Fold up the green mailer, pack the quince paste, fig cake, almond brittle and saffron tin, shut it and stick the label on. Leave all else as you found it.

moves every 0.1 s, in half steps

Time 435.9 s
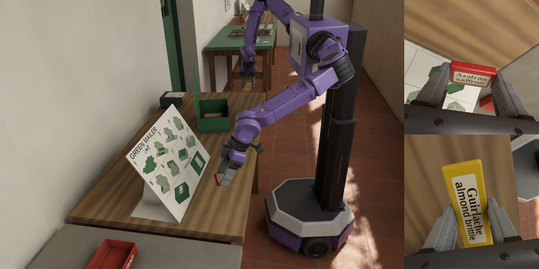C529 R557671697500600500594500465044e587551740 L508666471457590494515500401059e606586496

R431452468500550500500 L496472638500506500500
R427466458500550500500e463482455 L495488646500506500500
R426476450500550500500e452490449 L495496648500506500500
R428486444498550500500e446496444 L497498650500506500500
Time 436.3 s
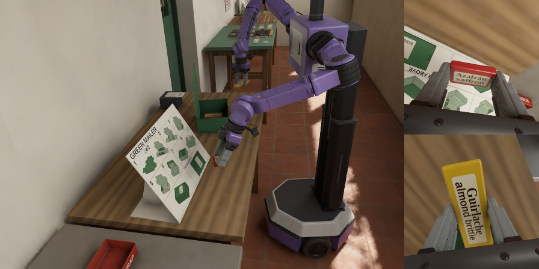C529 R546664691501600501580500440044e583547733 L506663494457590494512500401059e610587495

R428492440498550502500e444498438 L497498650
R428496438498550502500e446502436 L499498650502506500500e454460515
R428496438500550502500e448506434 L499498650502506500500e443454522
R428498438500550500500 L499498648502506500500e435454528
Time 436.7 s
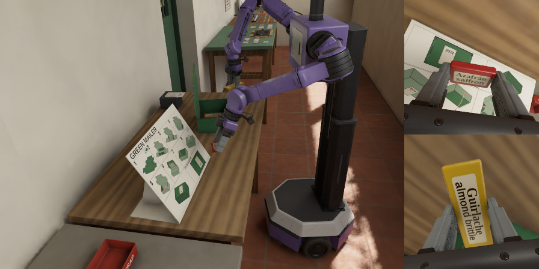C529 R534663681500600500560500420044e574547722 L505663518456590495509499400059e603580497

R430498438500550500500 L499498650502506500500
R430498440498550502500 L499500650502506500500
R430498440498550502500 L499500650500506500500
R428496440498550502500 L499498650500506500500e412460563
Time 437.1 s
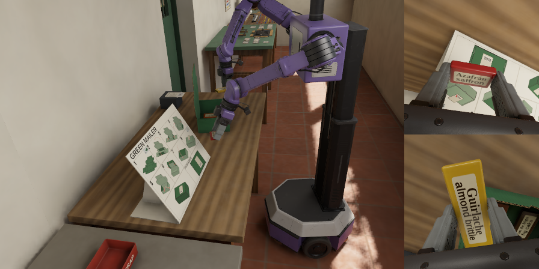C529 R523663671500600500535500406044e567549711 L504662541456590497507500400059e590572504

R428498440500550500500 L500500624e428472556
R428500440500550500500 L501500580502504500500e455486537
R426512436500544502500 L501500538
R424528432500534502500
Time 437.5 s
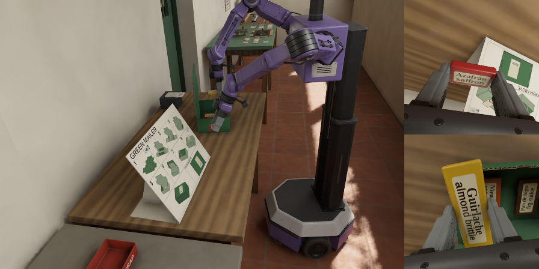C529 R511664661501600500508500400044e561553700 L504663557456590498504500400059e581568511

R434558440500522502500
R453594457
R475616481e465592467
R490620494
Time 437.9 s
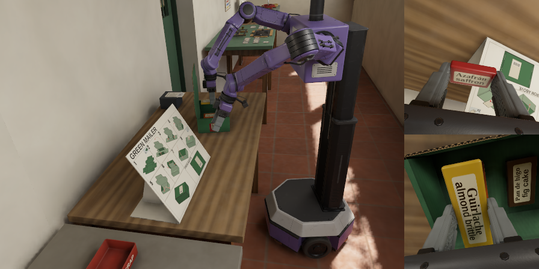C529 R503676653501600501498501400044e555567690 L504662557456590498504500400059e580568511

R498604500
R502580502
R502554502
R500530502
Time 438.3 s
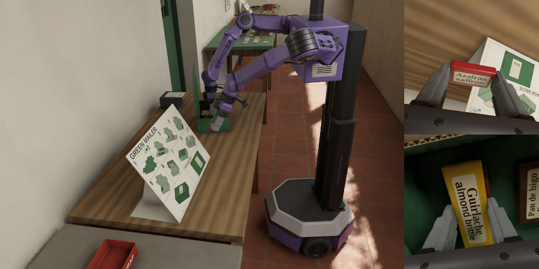C529 R502690653500600500498500400044e552577688 L504662558456590498504500400059e580568511

R500516502500498500513
hold
hold
hold
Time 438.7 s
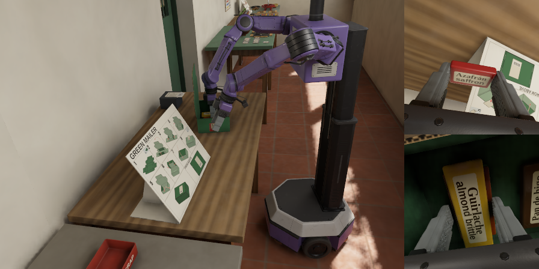C529 R502692653500600500499500400057e552579687 L504662557456590498504500400059e580568511

hold
hold
R500454500 L497498546
R500414500498500502500 L497498592
R498394500494490506500 L498498632500502500500e425480584
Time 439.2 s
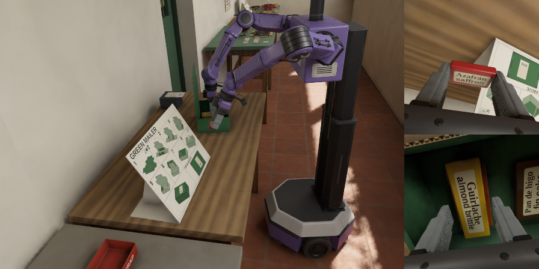C529 R502685653500600500499500400057e552574688 L503662565456590498504500400059e577566514

R498406504488478510500 L499498646500504500500e425486592
R498420508484466514500 L499498650e429490598
R496430512483460519492e524454575 L499498650502504500500e435492604
R495436518483458519500e527464585 L499498648500504500500e441496610
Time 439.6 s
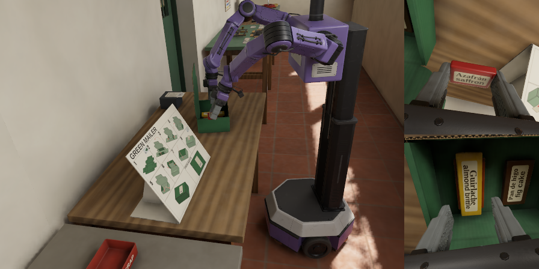C529 R502672654492599491517492402049e556563697 L502662589456590499502500400059e564564530

R495444526483458521500e529476593 L501500648500506500500e447502612
R495450534481458521492e533488599 L499500650e454508614
R495456542481460521500 L499504650502504500500
R496462548481460519495 L499520644502504500500
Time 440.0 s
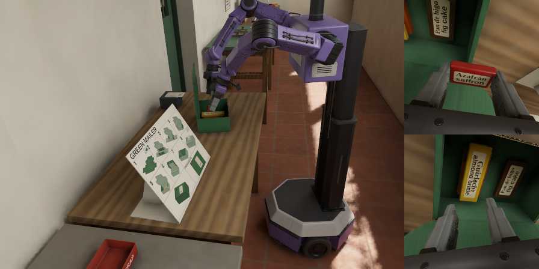C529 R501663660485596478541485410036e561560712 L501662613456590499500499400059e556565548

R494468552481460519500 L498542630e472540613
R494474554481458519500 L501578594e475562589
R494480556481458521500 L500608556e478580567
R496482556483458521500 L501620524e483582547
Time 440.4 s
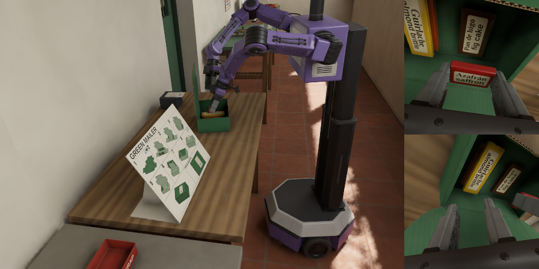C529 R500659668482591463562482424036e567566729 L501675628457590500499500400059e551573565

R496482556483458521500 L500614506e489576532
R496482556483458519500 L500592498e493564524
R496482558481458519500 L500566496
R494482558481460521500 L500542496
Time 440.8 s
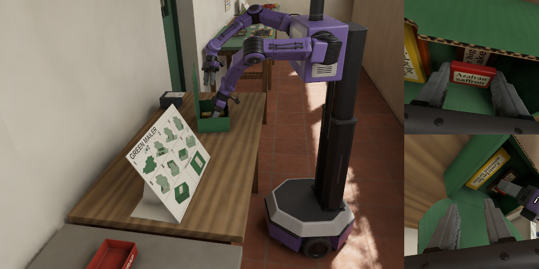C529 R499656677483585450580482442036e575575741 L501689628457590500499500400059e550584569

R492482560481460521500 L500522498500500502513
R490480558481460521500 L500510498
R486478556481458521500 L500504498
R480478553481458521500
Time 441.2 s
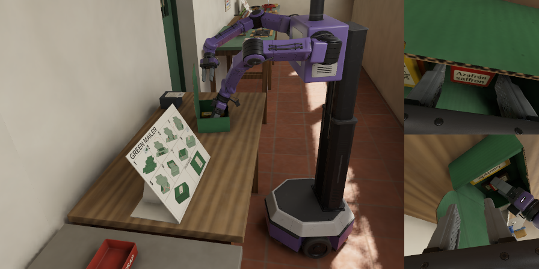C529 R497653687486577438592487464036e579583747 L501691628456590500499500400072e549586570

R474476549481458521500
R467474543481458521500
R459472537481460521500
R447470534483464519500
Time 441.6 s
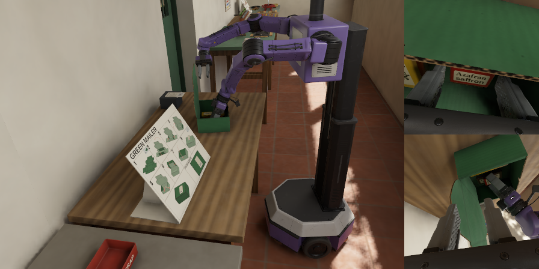C529 R491649694494568427599495487036e576588744 L501691628456590500499500400072e549586570

R439470530486470514500
R453478520490480510500
R472488509
hold
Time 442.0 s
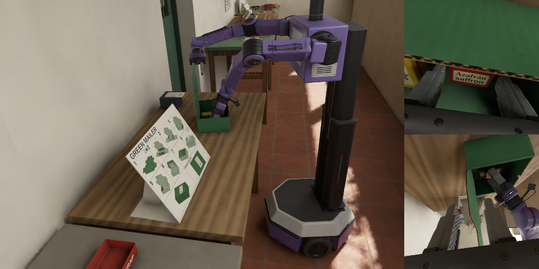C529 R484646697499564423600500498036e567592735 L501692628456590500499500400072e549586570

hold
hold
hold
L500456500
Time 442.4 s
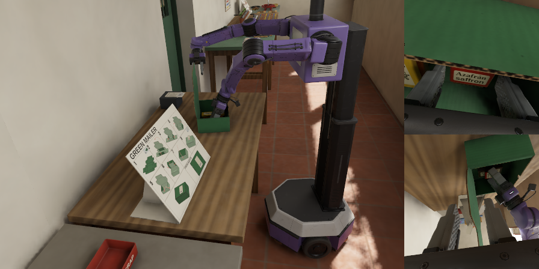C529 R484646697499564423600500498036e566592734 L501691628456590500499500400072e549586570

R500502498 L500414500500504498500e503444476
R501514484 L500394500498514496500e507430464
R503528466 L502404500494528494500e509440458
R500540450 L502420496492540492500e509456456
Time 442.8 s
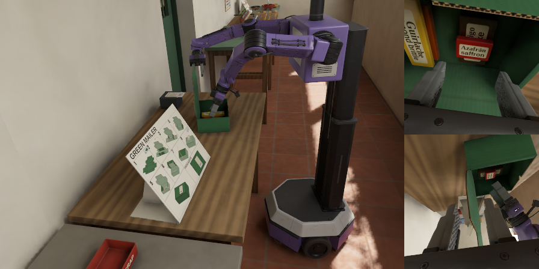C529 R484648694499564423600500498036e566593734 L501676628458591503490499400072e550577566

R498546444 L500428494492546492464e508466452
R496548444 L498434488492548490500
R498546446 L496434484492548492500
R499532460 L495436478490548492500
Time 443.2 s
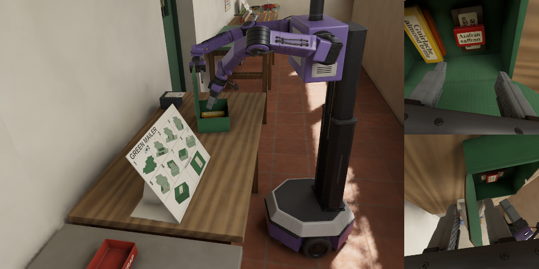C529 R484656685499564423600500499036e564595732 L501665626463593509464495407055e552572558

L493438474490548492500
L493442470490548490500
L491444466492548490500e512500446
L491446462492548490500e512502448
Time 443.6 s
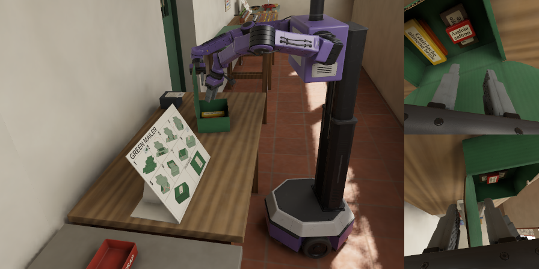C529 R484657683499564423600500498036e564596731 L499656622471595513441493420036e554569550

L491448458492548490500e511506454
L491450456490548490500e511504460
L489450456490548492500e511506464
L489450456490548492500
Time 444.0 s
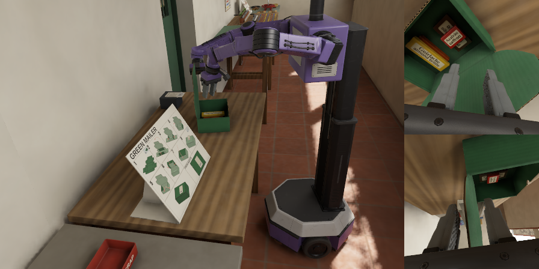C529 R484657683499564423600500498036e564596731 L498648615480597515421493439036e556570542

L487452456492548492500
L485452454492548490500
L483454455492548490500
L478454453490548490500
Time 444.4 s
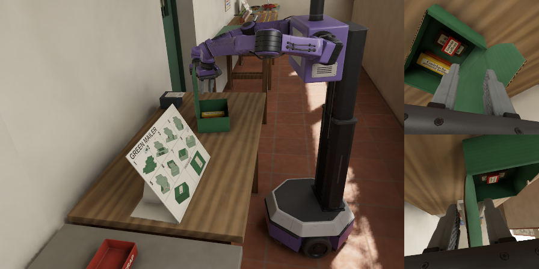C529 R484657683499564423600500498036e564596731 L496640607488598515407495463036e558570539

L475458455490548492500
L469464457490546492500
L459470459490546492500e487516522
L443482462492542492500
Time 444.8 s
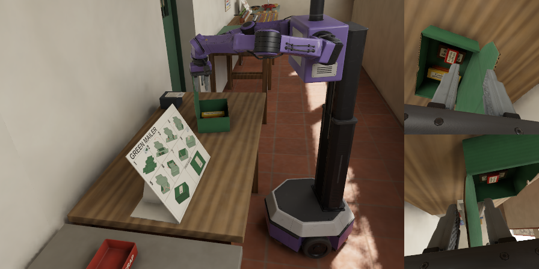C529 R484657683499564423600500498036e564596731 L490634600496599511401498488036e557571540

L433496466492536494500
L445524480496524496500
L470550493
L488570500
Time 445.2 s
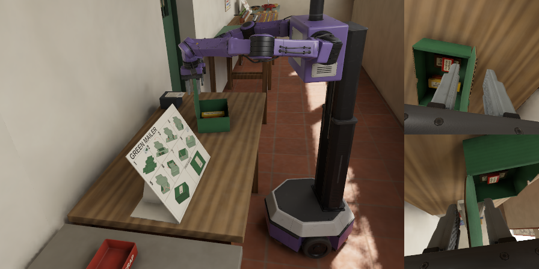C529 R483657684499564423600500498036e564596731 L482638597501600509400500502036e553576547

L498580504
L500582506e492538506
L500578506e494540504
L500556506
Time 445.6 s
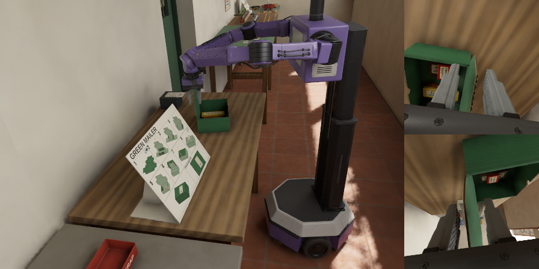C529 R484657683499564423600500498036e564596731 L482651598500600509400500502036e552582548

hold
hold
L502502500
hold
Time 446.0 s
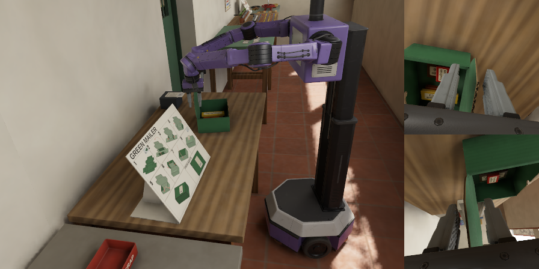C529 R484657683499564423600500498036e564596731 L482653598500600509400500502036e552584548

R500500500500500500464 L500500500500500500464
R500500500
hold
hold
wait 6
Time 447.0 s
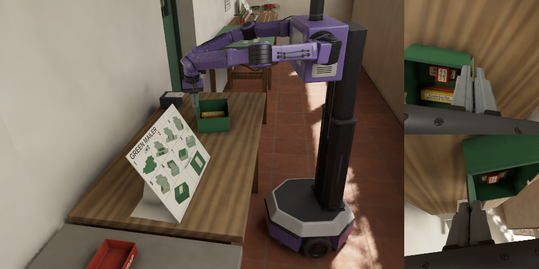C529 R484657683499564423600500498006e564596731 L482653598500600509400500502007e552584548

R506500500500514500500 L510498502500484500500
R514500498500530500500 L516498501500470500500
R520500495500542500500 L522498501500458500500
R526500495500546500500e564478570 L526498503500454498500
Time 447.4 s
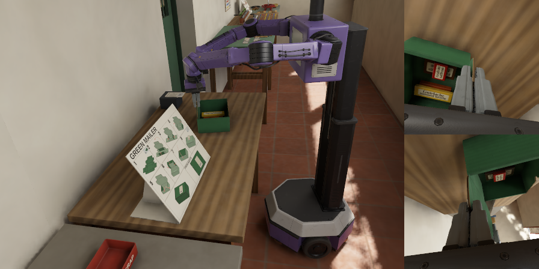C529 R485657683487564425598500483006e569593737 L484653598498600509401499486006e553582546

R526500493500546500500e564482562 L526498505500452498500
R524500491500548500500e562478554 L524500507500452498500
R522500489500548500500 L522500507500452498500
R522500487500548500500 L522498509500452498500e504482494
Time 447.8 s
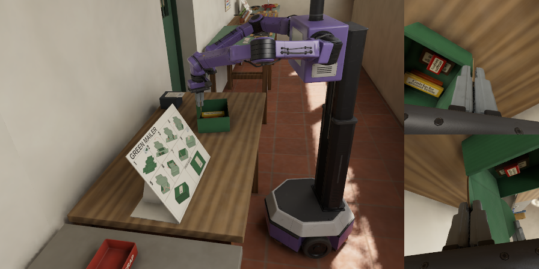C529 R489657682467565431590500457006e579590747 L488653599496600509408500461007e554578544

R522500485500546500500 L522498511498452498500e506482496
R521500483500546500500 L522498513498452498500
R519500481500546500500 L520500513498452500500
R517500477500546500500 L520500515500452500500
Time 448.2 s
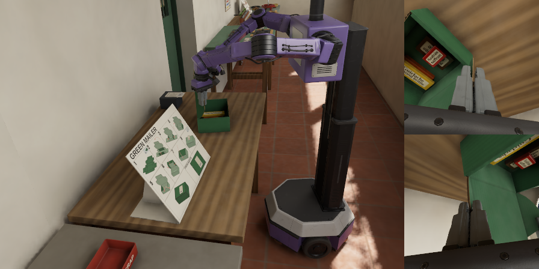C529 R492657680451565442576500435006e583583750 L492653601494600507422500437007e555575543

R517500475498546500500 L519500517500452498500
R513500480500548500500 L517500519500452498500
R510500486502548500500 L515498520500454500500e500482514
R508500488504546498500 L515498520500454500500
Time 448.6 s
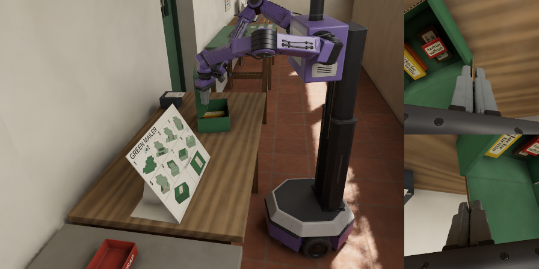C529 R495657676436563456556499417006e575561736 L494653604493600505442500419006e555572545

R508502488504546498500 L515498522500454500500
R508502488502548498500 L513498524500452500500
R506500486502550500500 L511498526500452500500
R503500484504550500500 L509500524500452498500
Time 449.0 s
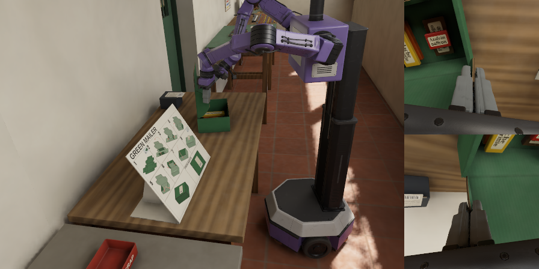C529 R497657674428564474532498405006e569548714 L496653607491600503465500406006e555568548

R503500482504548500500 L509500524500454498500e497488528
R501500480504548500500 L507500524500454498500e497492528
R501500478502548502500 L507498526500454500500
R501502478502546504500 L507500524500456502500
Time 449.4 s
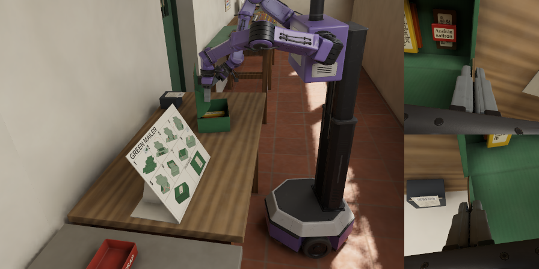C529 R497657671424564495506499400006e567544693 L497653611491600501491500400006e554566553

R509508482501534516500 L513508518500468514500
R518516487501518528500 L522516509503482528500
R524524491501506540500 L530522505501494540500
R526526493501500544500e462572447 L536526501501498544500e522448505
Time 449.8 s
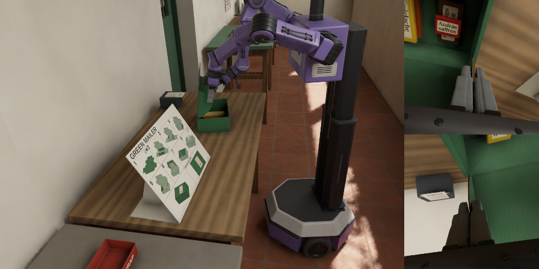C529 R500659670415552504495500400006e565548679 L500656613475597499502500400007e556560555

R524530493501500546500e459588453 L536530499501500544500
R522532493501500546500e459600457 L532534499503500544500
R520534495501500546500e463610457 L530538499503500544500
R518534495501500544500e471612457 L528536499503500540519
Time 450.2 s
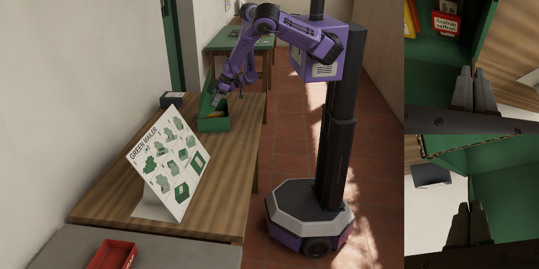C529 R504664669404528505495499400006e558562672 L505661613451587500502501400009e559553560

R512526496501498532500e481584469 L520528501503502528500e501496534
hold
hold
R504512496 L504496500500500502500
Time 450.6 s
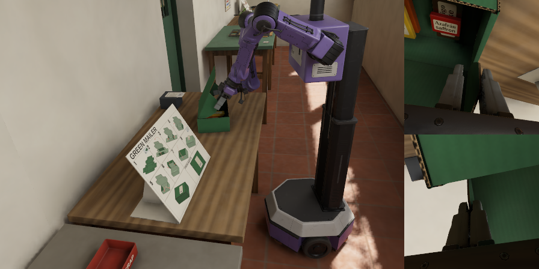C529 R505666669402518504496498400006e556572668 L507663613443582501501502400026e559553564

L520474499
R500504498500500500500 L538446499
L552422498496506498500
L554416494492514496500
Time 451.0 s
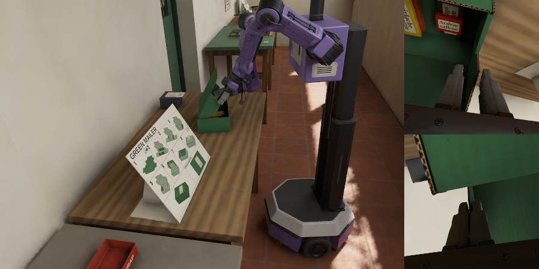C529 R505666669402517504495498400006e556573668 L513655613443582501500501400026e563547563

L537422481488526494500
L517434467484536493500
L493448454482542493500e538474427
L476460447482544491500e530490423
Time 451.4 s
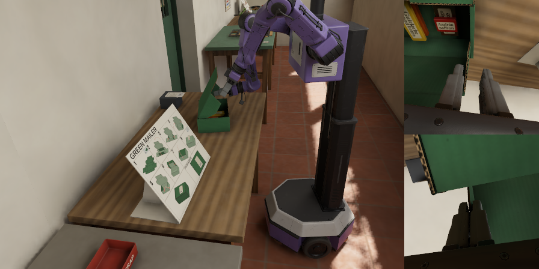C529 R505666669402517504495498400006e556573668 L516644608446584505480493402026e572538555

L462464447480544491500e522502425
L457464453480544491500
L451456466480544491500
L451452478480546491500
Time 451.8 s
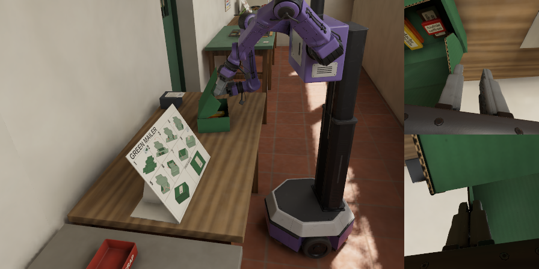C529 R505666669402517504495498400006e556573668 L509638600453588508457484411026e575539543

L450448492480546491500
L450446500480546491540
L450444508482544493540
L452444512482544493540
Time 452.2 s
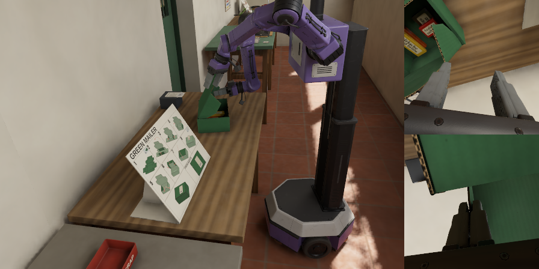C529 R505666669402517504495498400006e556573668 L501629600459591509436479427067e574543538

L455448523480544493517e472526509
L461456535480546491500
L472470553480546491500
L482484567482544491500
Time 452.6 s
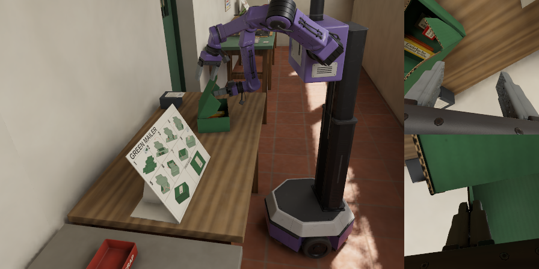C529 R505666669402517504495498400006e556573668 L495623606467594508418476448075e569547541

L492496574482544493500
L500504576482544493500
L504508576482544493500
L504512576480544493500
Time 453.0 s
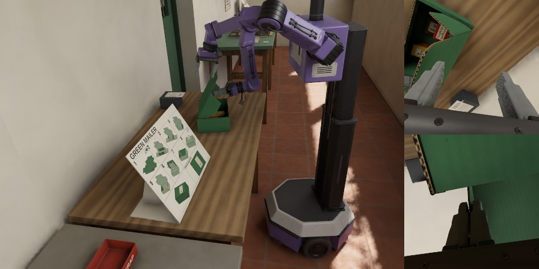C529 R505666669402517504496498400006e556573668 L495623618473596505407476472075e563549552

L504512578480544493500e470530571
L505512580482544493500
L505514588486536492500
L507518594490526492500
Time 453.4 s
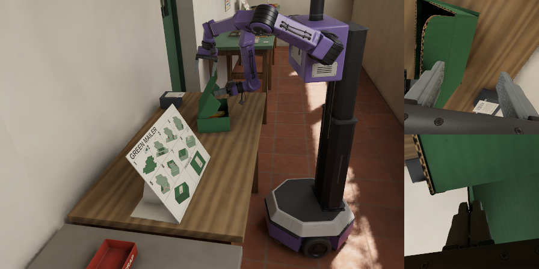C529 R505666669402517504495498400006e556573668 L495625631479598501402479496075e558554564

L524530573493516484500
L541544543497508474500
L548558514499502468500
L546564501499500468500
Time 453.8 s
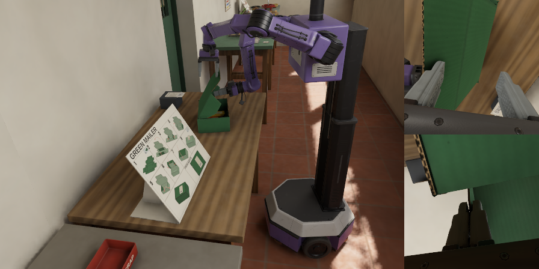C529 R506667669402517504496498400006e556573668 L501632638492600500400492502075e556560573

L540570499499500476500e486538500
L534570499e486534494
L526570499
L516566500
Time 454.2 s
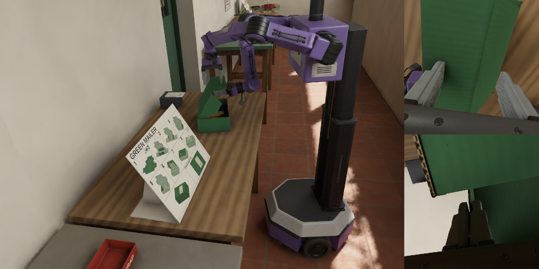C529 R505667669402517504496498400006e556573668 L506642638501600500400501502075e554565573

L502560498
L492556500500500500477
L484546501500500498500
L482536501500500498483
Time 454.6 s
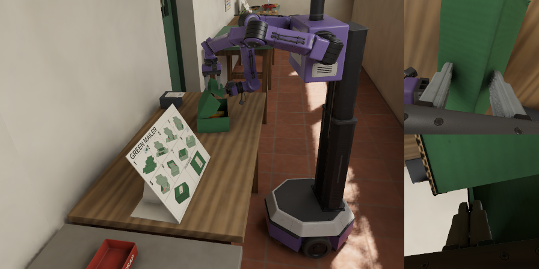C529 R505667669402518504496498400006e556573668 L504649639501600500400501502048e553569574

L484530499500500506500
L486528498501500516490
L488522498501500526500
L492518498501500526500
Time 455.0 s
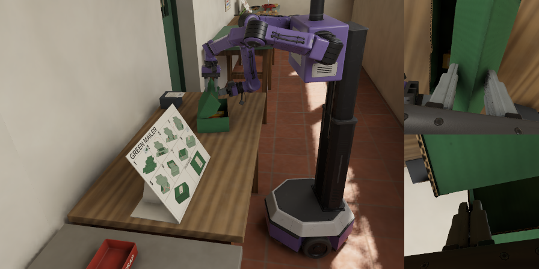C529 R506667669402517504496498400006e556573668 L502651639492600500400492502038e553569575

L494514498501500520500
hold
hold
hold
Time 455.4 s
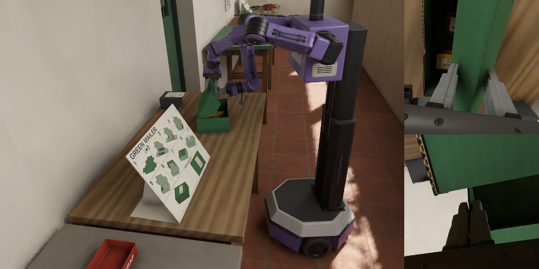C529 R505667669402517504496498400006e556573668 L502652639485599500401485502038e553566574

hold
R500500498500500500519
hold
hold
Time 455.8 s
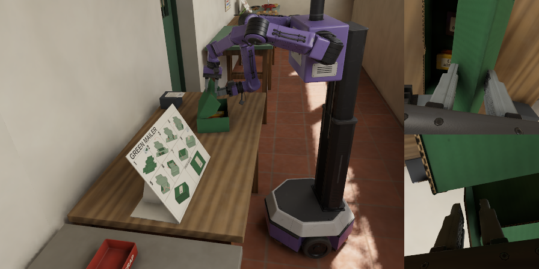C529 R505666669402517504495498400025e556573668 L502652639485599500401485502038e553567574

hold
R504500500
R530496497e498496508
R562490494e496494514
R586484493500502500500e497496516
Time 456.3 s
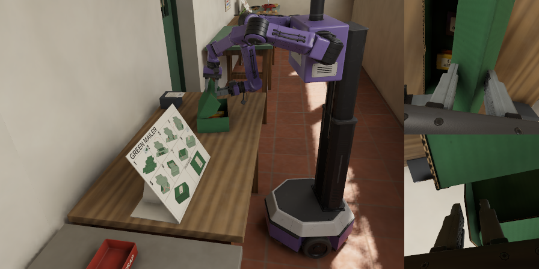C529 R509666668402518504496498400025e556573668 L502652639485599500401485502038e553567574

R592484497e495500518 L498506496500498502500
R569490528e491508532 L506514496500500514500
R540498563e487512546 L514522494501500526500
R517504594e487512546 L522532493501500536500e516460499
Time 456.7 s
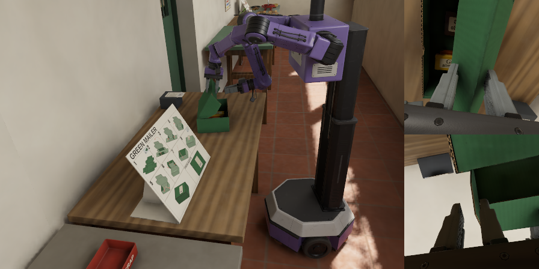C529 R521664672402518505495498400025e555573673 L503653639480598501402480502038e554565574

R507508600e489512538 L524534493501500540500e520456513
R504506574 L526538495501500540500e525456531
L526538495501500540500e528460549
L526540493501500540500e530468561
